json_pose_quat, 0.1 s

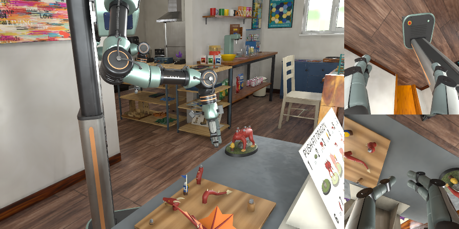R 353 -439 923, 13 -18 -97, 37 92 -12, 23, tips 0 -21 145, 12 20 147, -12 20 147. L 134 249 1007, -23 -1 -97, -15 -99 5, 126, tips 0 75 145, 12 -74 147, -12 -74 147. Base. Camera -5 -1337 1323, 20 94 -29, 97 -22 -3
{"right": {"position": [0.353, -0.439, 0.923], "rotation": [0.080, 0.184, 0.976, -0.078], "gripper": 0.023, "thumb": [0.000, -0.021, 0.145], "index": [0.012, 0.020, 0.147], "middle": [-0.012, 0.020, 0.147]}, "left": {"position": [0.134, 0.249, 1.007], "rotation": [0.015, 0.990, -0.075, -0.116], "gripper": 0.126, "thumb": [0.000, 0.075, 0.145], "index": [0.012, -0.074, 0.147], "middle": [-0.012, -0.074, 0.147]}, "base": [0.000, 0.000, 0.000]}

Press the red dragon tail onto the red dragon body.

{"right": {"position": [0.329, -0.461, 0.920], "rotation": [0.061, 0.338, 0.938, -0.051], "gripper": 0.024, "middle": [-0.012, 0.019, 0.146]}}
